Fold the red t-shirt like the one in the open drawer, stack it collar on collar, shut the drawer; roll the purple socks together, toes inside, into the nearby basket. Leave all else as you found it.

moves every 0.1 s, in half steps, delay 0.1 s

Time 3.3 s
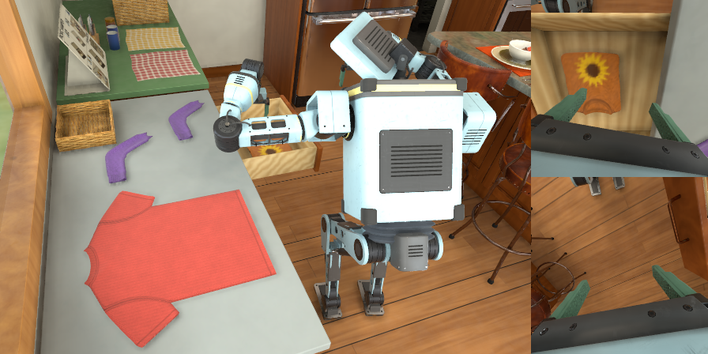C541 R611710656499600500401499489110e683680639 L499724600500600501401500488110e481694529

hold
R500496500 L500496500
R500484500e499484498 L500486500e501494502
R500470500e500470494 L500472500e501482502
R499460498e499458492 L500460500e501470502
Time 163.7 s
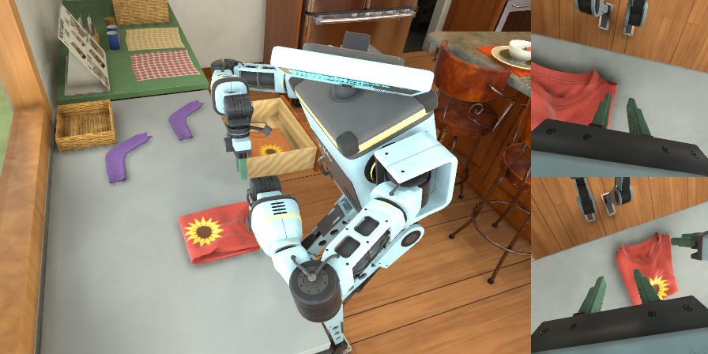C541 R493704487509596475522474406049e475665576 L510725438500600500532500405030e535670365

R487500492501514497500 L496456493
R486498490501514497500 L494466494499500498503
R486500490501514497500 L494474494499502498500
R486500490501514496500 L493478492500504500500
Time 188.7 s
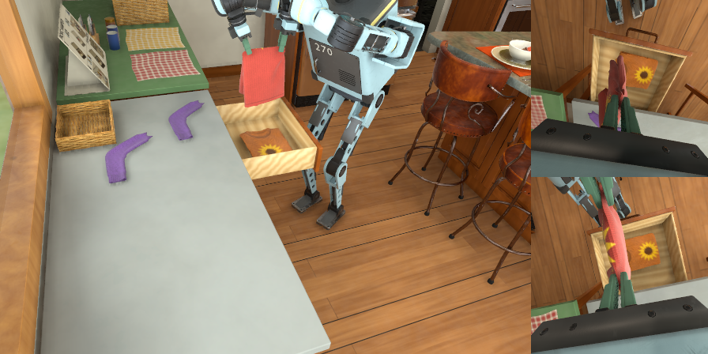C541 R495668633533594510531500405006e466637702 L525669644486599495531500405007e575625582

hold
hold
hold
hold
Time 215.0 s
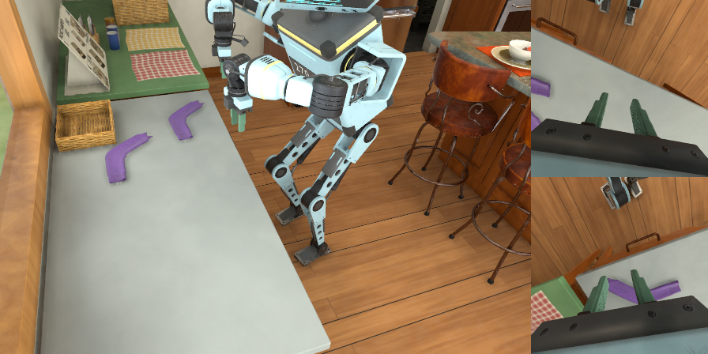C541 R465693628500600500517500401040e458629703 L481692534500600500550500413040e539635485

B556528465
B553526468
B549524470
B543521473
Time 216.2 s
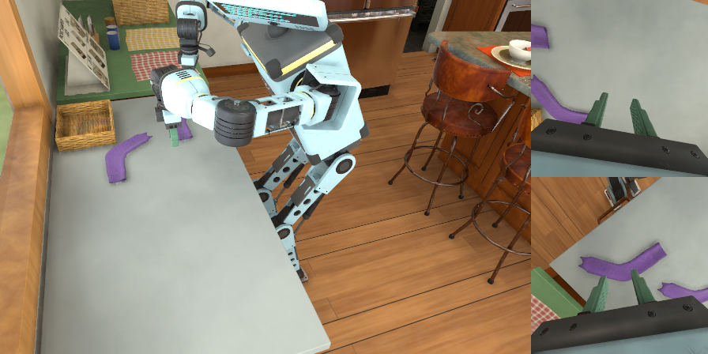C541 R440693610500600500498500400040e448629686 L438693514500600500533500405040e491635458

hold
hold
R487502492500504500500 L484502497499500503500
R471504484500510500500 L466504495498500507500
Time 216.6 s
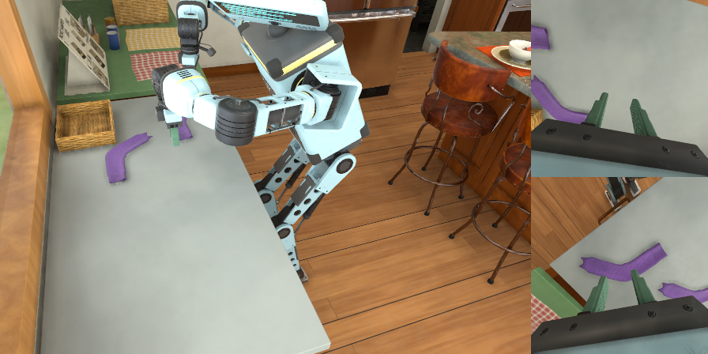C541 R439693609500600500498500400040e448629686 L438693514500600500533500406040e490635458

R453510474500518500500 L446510491498502511500
R439518464500524500500 L431516490494502515500
R432522456500524500500e464494445 L421522491495502516500
R432526456500526500500e465494442 L419526492495500516500
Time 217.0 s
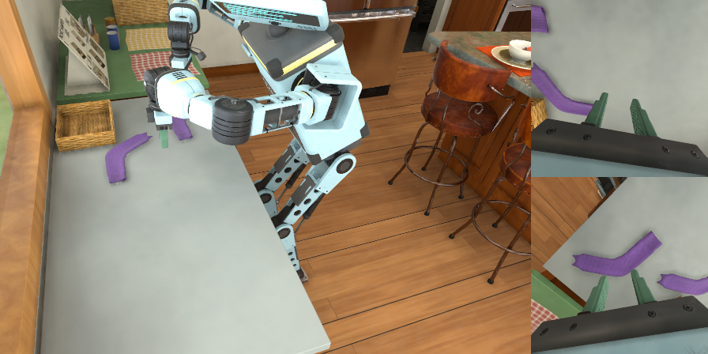C541 R428696603500600500483500401040e441628676 L425695512491600497532500405040e486638463

R434530455500526500500 L421528491495500516500
R436534454501526502500 L422532495495502516500e477516531
R440536455499524503500 L425536498495502516500e477514533
R445540455499524503500 L430538500495500516500
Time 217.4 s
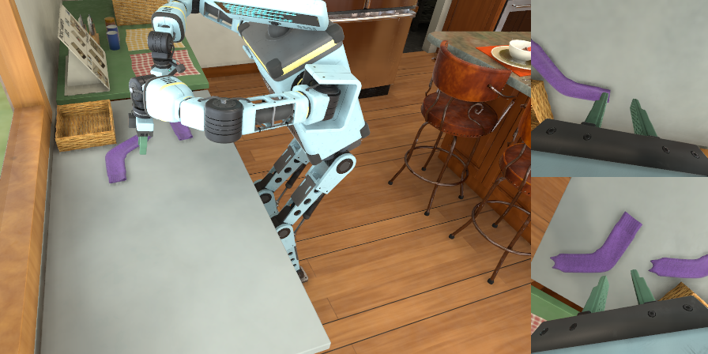C541 R414702592500600501464501407040e434630663 L408702510479598493531500405040e480641470

R448546454500524500500 L434544504496500514500
R450550454500522500500 L436550503496500514500
R455554456499520503500 L441554505496500512500
R461554460499518503500 L448552509496500512500
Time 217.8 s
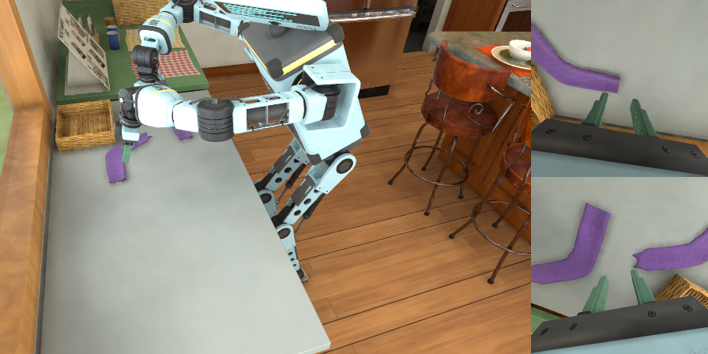C541 R402713582501600501448501414040e429636650 L393712511470595490531500405040e475649479

R471544470500514500500 L461542509497500510500
R482532479500510500500 L472530505498500507500
R492516488 L486516503
hold
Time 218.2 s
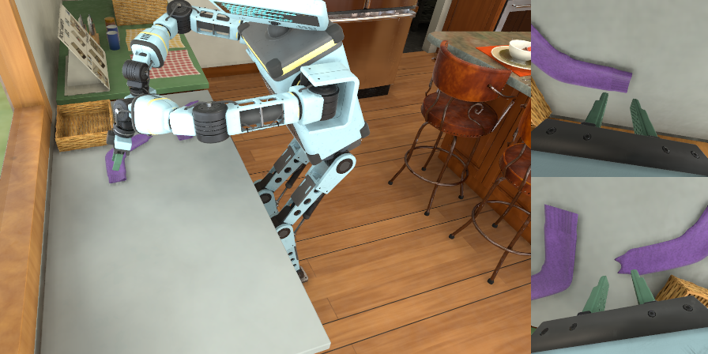C541 R397721576501600500440501420040e427641643 L385720512465593488531500405040e473655485

hold
hold
hold
hold
R499508498 L500508500
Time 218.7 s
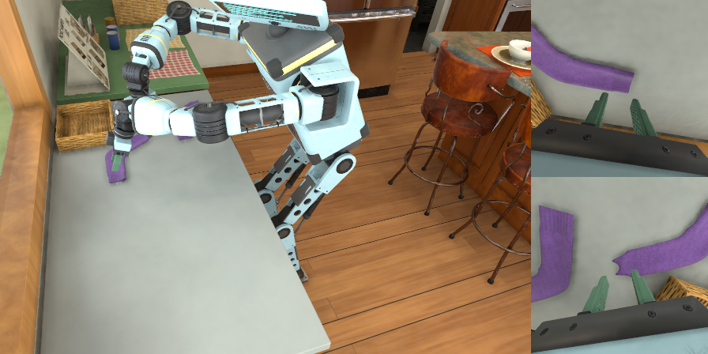C541 R397722576500600500440500420040e427641643 L385720512464593488531500405040e473655485

R497516497 L502518499
R496522495e499506490 L504528499
R496526495e498508488 L504530499
R498528494 L504532499
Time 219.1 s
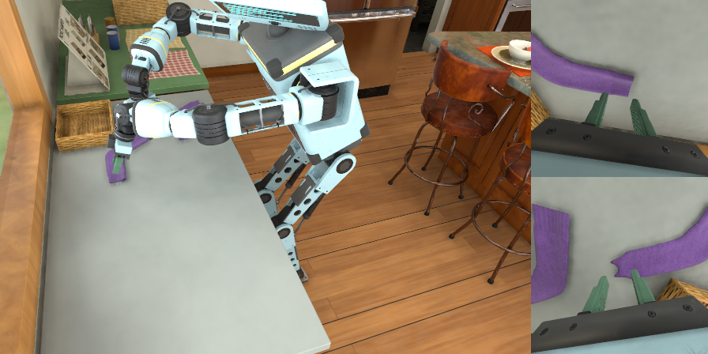C541 R396725575500600500440500420040e426643641 L386725512464593488531500405040e473657485

R498528494501502502497 L502530499e499512504
R496524495 L502528499e499508504
R497518497498500501500 L501520497
R499510498 L502512499
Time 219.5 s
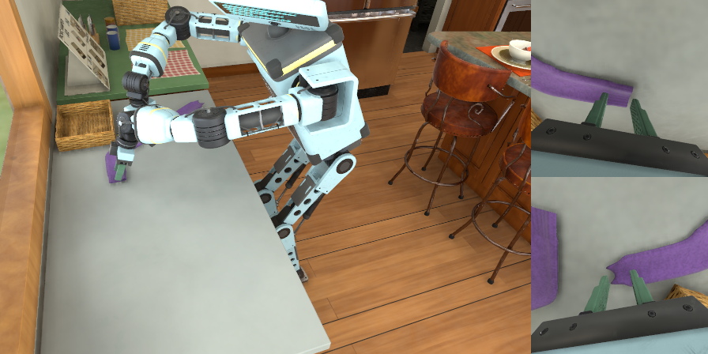C541 R396731574500600500440500420037e426646639 L386731512464593488531500405040e473660486

hold
R500500500
hold
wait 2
R500502500
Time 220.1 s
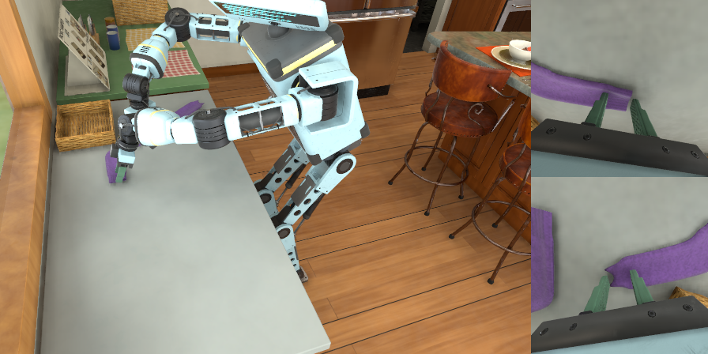C541 R396732574500600500440499420037e426646639 L387732512464593488531500405040e473660486

R500504500 L497502499
R500504500 L497504499
R500506500 L498506501
R500506500 L498506501
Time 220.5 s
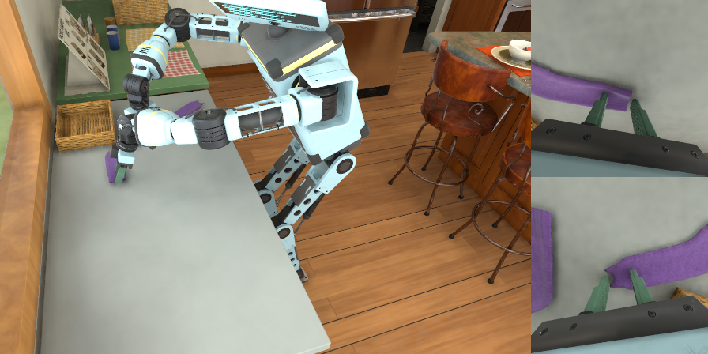C541 R396733574500600500440499420037e426647639 L386733511464593488531500405040e473661486

R500506500
R499506498 L500506500
R500506500
R499506498500500500495 L498506501502500499492
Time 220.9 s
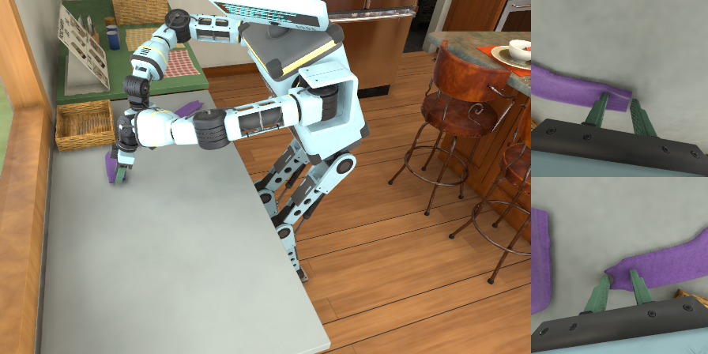C541 R396734574499600500440499420037e426648638 L386733512464593488531500405039e473661486

R497506497 L497506503
R496508495502500499492 L498504505500500500491
R496506495 L498504505
R497506497502500499495 L498506505497500499493
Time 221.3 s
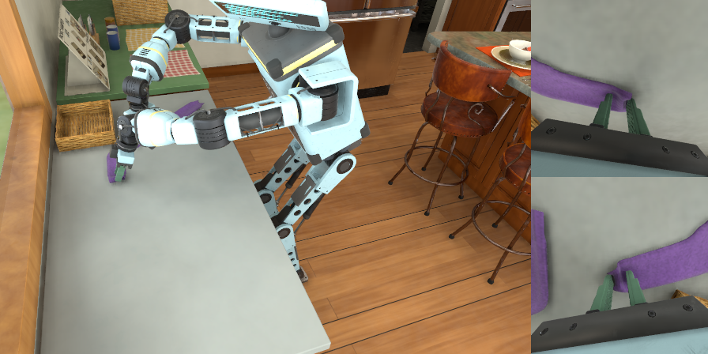C541 R395734573499600500440499420024e426648637 L386733513464593489531501405025e472661487

R496506495 L498506507
R496506495499500498494 L498506505500500500495
R494506494 L496506508
R494506494500500500494 L496506508499500498493
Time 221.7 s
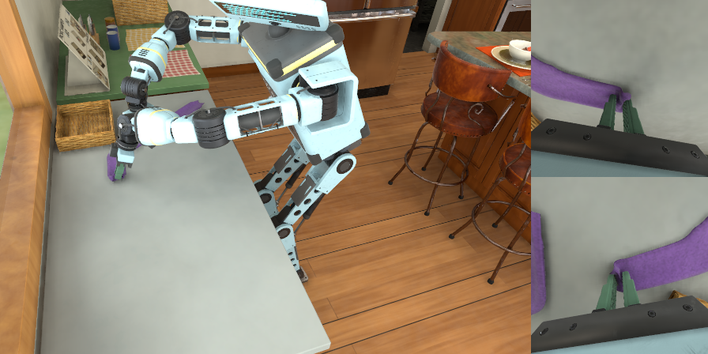C541 R394734572500600499440499420012e426649636 L385733514464593489531501405013e472662489

R494506494502500499494 L497506510499500498493
R496506495 L498506505
hold
hold
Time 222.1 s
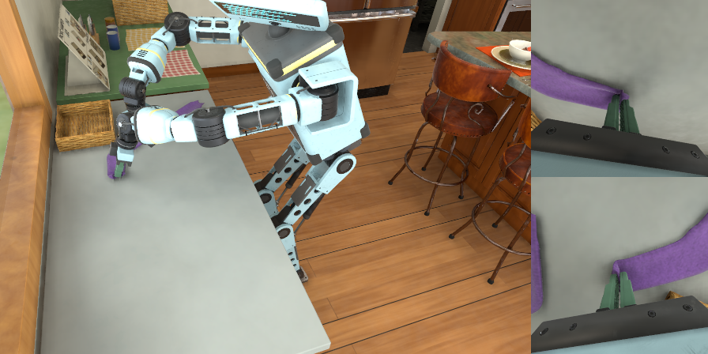C541 R393734570500600500440500420005e426649634 L385733515464593489531500405004e471662491

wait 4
L499506503e504518501
Le506528500
Le506528500
Le506528500
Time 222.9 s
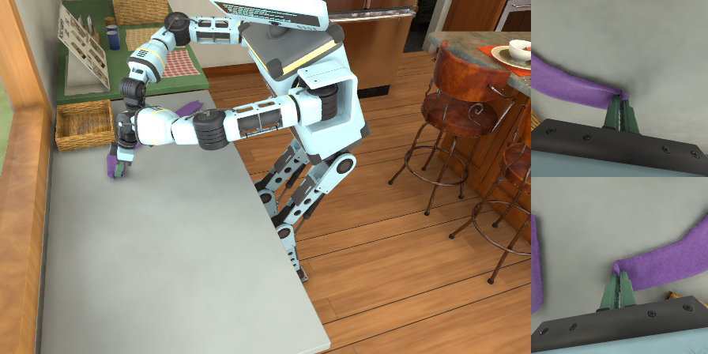C541 R393734570500600500440500420005e426649634 L384733516464593489531500405004e472666490

R500502500 L499502498
R500494500 L500494500e505512496
R501482502 L501482502e504506494
R503466503 L503468503
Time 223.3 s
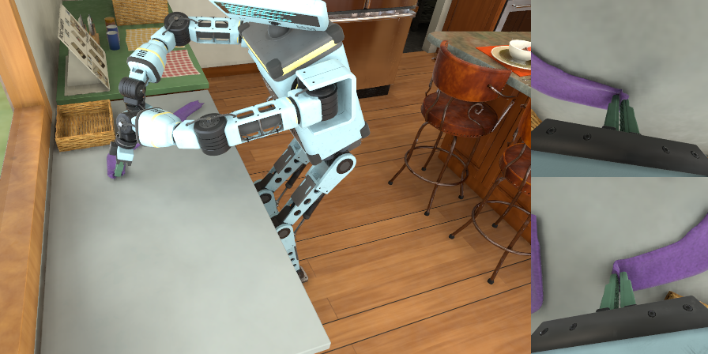C541 R393733570500600500440500420005e426648635 L385732516465593489531500405004e473669490

R506456504 L504456505
R507452508500498500500 L508450510
R509448514 L510450516
R512452517 L511454520
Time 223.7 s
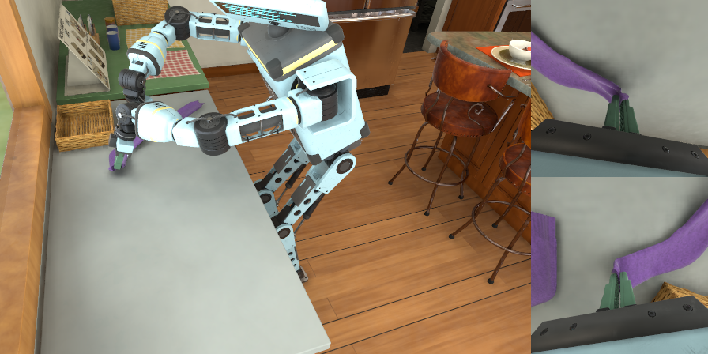C541 R394723572500600500440500420005e426642639 L386722518464593489531500405004e473664487

R517458524 L515456525
R519462532499498498500 L520462533
R520466542 L525466542498498501500e494480506
R524468551500498500500 L528468552e494476508
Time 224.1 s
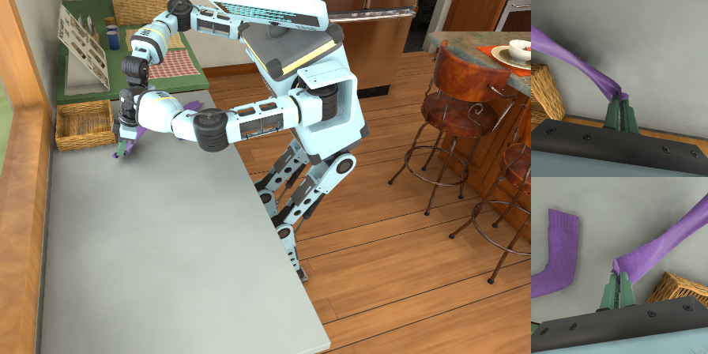C541 R398714578500600500441500419005e428637648 L390713524464593488532500405004e472660487

R528470556500496500500 L532472557499498498500
R529476562e522480564 L535476560e496494512
R531480566499496498500 L535478564500498500500e493492522
R533482567 L535484566500498500500e493492528
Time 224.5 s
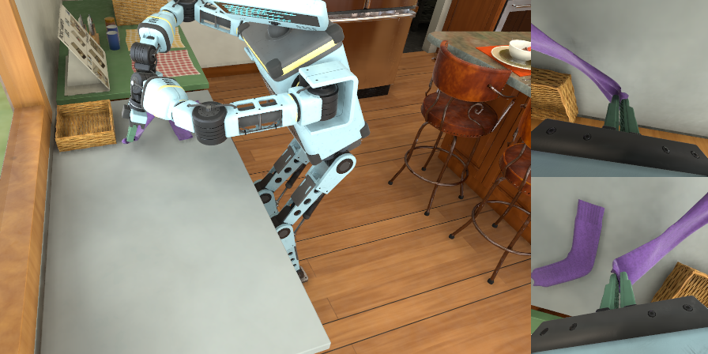C541 R404708591500600500443500418005e433632663 L397707537465593487533500406004e471658490

R531486566502498499500 L533486565500498500500e493492530
R530496564502496499500 L535498560e491498530
R529498560 L532498557500498500500
R530500557500498500500 L532500557502496499500
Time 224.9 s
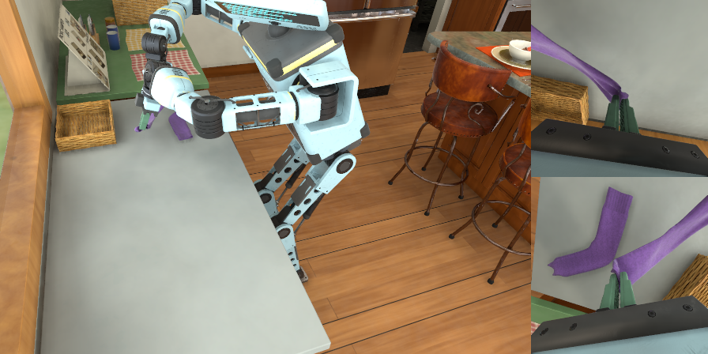C541 R411705606500600500445500416005e441632677 L404705551465593487534500406004e469656497

R530502557500498500500 L533502559501498497500
R530502557500496500500 L533502559
R530502557 L535502558499498498500
R530504557501498497500 L535502558501498497500
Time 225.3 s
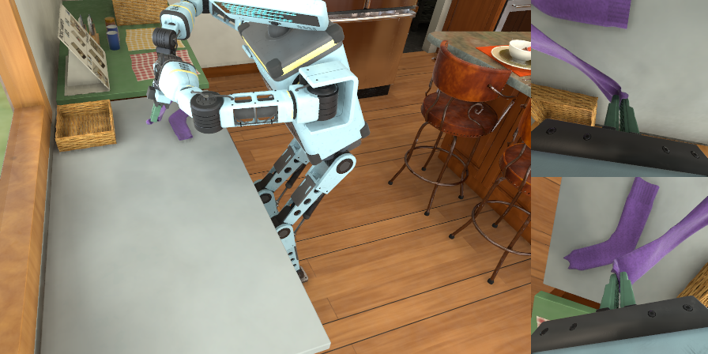C541 R417706619499600499447499415005e450636690 L412705564466593487536500407004e468657505

R530504557501498497500 L532504557501498497500
R529506554500498500500 L531506553
R526506546500498500500 L526506546501498497500e499498534
R522506539 L522506539
